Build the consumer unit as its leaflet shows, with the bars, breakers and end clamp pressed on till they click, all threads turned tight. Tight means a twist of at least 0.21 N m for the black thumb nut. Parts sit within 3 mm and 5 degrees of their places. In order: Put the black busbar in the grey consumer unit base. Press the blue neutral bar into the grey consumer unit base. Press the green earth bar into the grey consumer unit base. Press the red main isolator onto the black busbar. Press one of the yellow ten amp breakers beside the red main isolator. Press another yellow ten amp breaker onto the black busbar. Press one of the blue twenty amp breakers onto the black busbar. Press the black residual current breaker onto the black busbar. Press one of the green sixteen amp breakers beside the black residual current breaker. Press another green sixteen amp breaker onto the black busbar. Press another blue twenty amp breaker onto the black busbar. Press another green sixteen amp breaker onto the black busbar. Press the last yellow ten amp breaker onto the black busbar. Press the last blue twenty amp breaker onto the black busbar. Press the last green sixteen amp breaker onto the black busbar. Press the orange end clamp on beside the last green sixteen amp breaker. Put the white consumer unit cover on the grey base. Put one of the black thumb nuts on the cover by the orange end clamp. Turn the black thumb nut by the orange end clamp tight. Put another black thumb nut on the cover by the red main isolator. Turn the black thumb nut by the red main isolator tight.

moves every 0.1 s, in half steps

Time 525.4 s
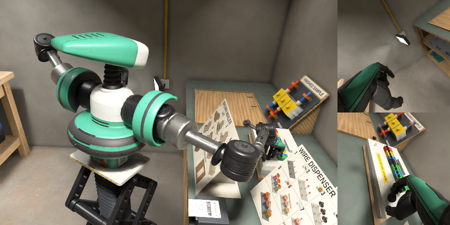C530 R616683475500600499576500565040t515519625i524574625m506574626r490540566l478539559e552618390 L440646585500600500502500400038t515490624i516417626m507456574r490459566l479461559e357581544

R504502500502428499500
R502502499500442500500
R500500500500466500500
hold
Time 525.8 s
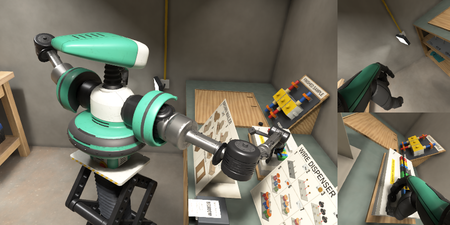C530 R616683475500600500544500590040t515519625i524574625m506574626r490540566l478539559e553618392 L440646585500600500502500400038t515490624i516417626m507456574r490459566l479461559e357581544

hold
Rt500502500i500499500m500498500
Rt500505500i500494500m500494500
Rt500505500i500490500
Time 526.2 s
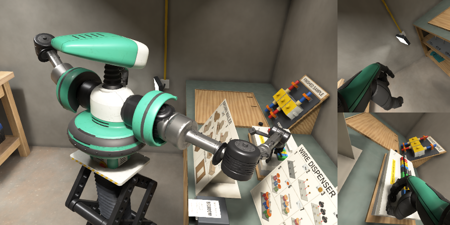C530 R616683475500600500543499590036t515521625i524573625m506572626r490540566l478539559e553618392 L440646585500600500502500400038t515490624i516417626m507456574r490459566l479461559e357581544

Rt500505500i500495500m500494500
Rt500505500i500495500m500494500
R500498500500502500500t500505500i499500500
R500498500500518500500t500504499i499497500m500497499
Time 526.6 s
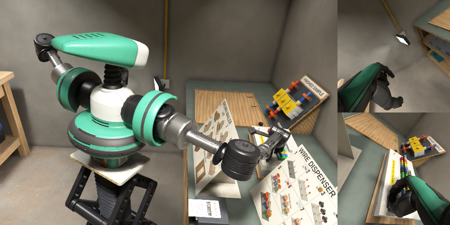C530 R616683476500600500544500590023t515528625i524567626m506566626r490540566l478539559e553618392 L440646585500600500502500400038t515490624i516417626m507456574r490459566l479461559e357581544

R500500500501534502500t501515495i499492497m500492496r500501498l501500498
R498500501501548502500r500500497e492506493
R498498501500556500500i499493498l501501497
R498498501500562500500t503517494i499491497m499491496r500500497
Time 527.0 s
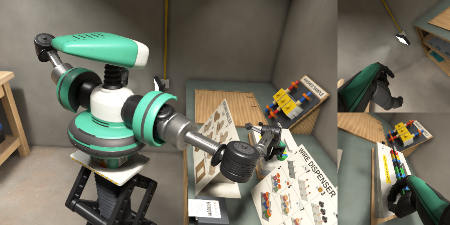C530 R617683475500600500572500569020t514530623i524565625m507565625r490540563l479539557e552618390 L440646585500600500502500400038t515490624i516417626m507456574r490459566l479461559e357581544

R498498501500564500500t504525491i498487496m499487495r500500497l501500498
R498498501500566500500t504527489i498485495m499486494r500500497l500500498
R501498502500570500500t505530487i497483494m499485493r500500497l500500498
R501498502500588500500t504528488i498484495m499486494l500500498
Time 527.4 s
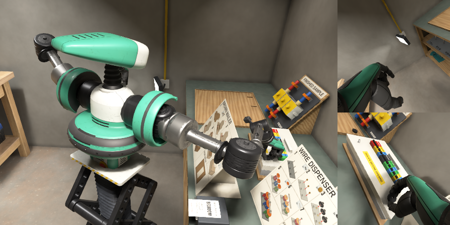C530 R617683475500600500596500527018t515531623i523565625m506563624r490540560l479540554e554617393 L440646585500600500502500400038t515490624i516417626m507456574r490459566l479461559e357581544

R501498502502604499500t504525490i498486496m500488495r500501497l500501498
R503498501502614499500t503523491i498487496m500490496l500501498
R503498501501616502500t503520493i498488497m500491497e549482596
R503498501501616502500t502517494i499491497m500493497r499501498l500501499
